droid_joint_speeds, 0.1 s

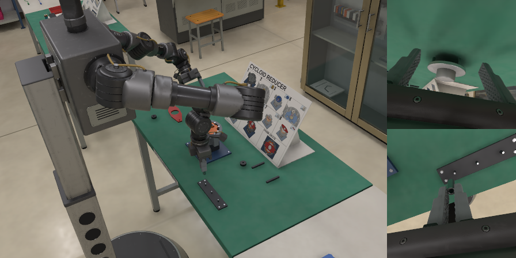R joints 75 26 -118 121 -66 -30 13, 340 -191 100, 0 0 -100, -18 -98 0, 11. L joints 57 26 -126 10 -4 67 54, 610 397 37, 12 -60 -79, 98 20 0, 90. Torso joints 894. Base. Camera -126 -1241 1116, 32 75 -59, 89 -45 -9

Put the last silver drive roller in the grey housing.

[0.23, -0.51, 0.32, -0.24, -0.27, 0.49, 1.16, 1.00, 0.01, -0.01, 0.03, 0.00, -0.10, 0.00, -0.09, 0.18, 0.000, 0.000, 0.000, 0.00]
